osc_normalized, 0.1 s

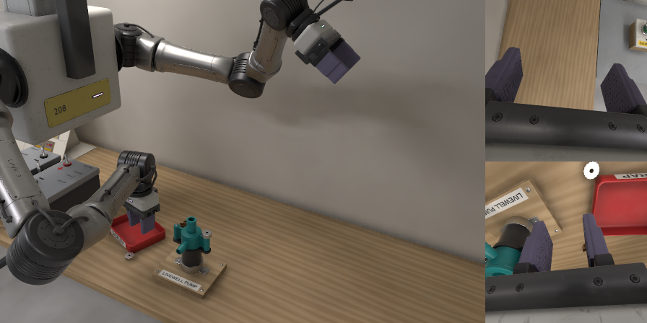R 275 -26 138, 1 0 -100, -97 23 -1, 38. L 699 129 593, 82 0 -57, 0 -100 0, 94. Base. Camera 865 -691 808, -37 80 -48, 89 44 5

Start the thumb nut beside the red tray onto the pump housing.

[-0.073, -0.015, -0.119, -0.011, 0.002, 0.208, 0.19, 0.000, 0.000, 0.000, 0.000, 0.000, 0.000, -1.00, 0.000, 0.000, 0.000]
